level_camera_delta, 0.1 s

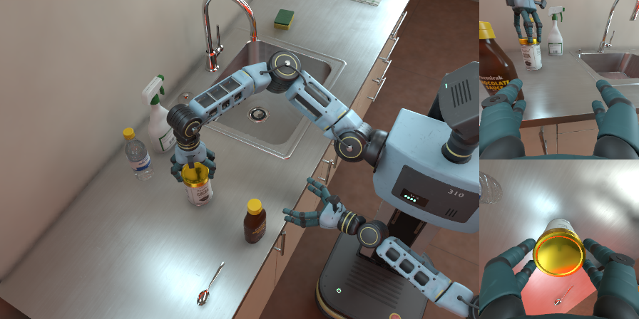R -173 1003 683, -1 100 0, 99 1 11, 68, tips 20 -41 131, 19 43 131, -19 44 131, -19 -44 131. L 127 1056 612, -79 19 59, 60 0 80, 108, tips 19 62 131, 19 -62 131, -19 -62 131, -19 62 131. Camera 1138, -4 81 58, 100 4 0

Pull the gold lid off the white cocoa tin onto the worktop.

R547500495500500499485t499537491i500444478m500442478r500557478 L500500500500500500501t500500500i500500500m500500500r500500500
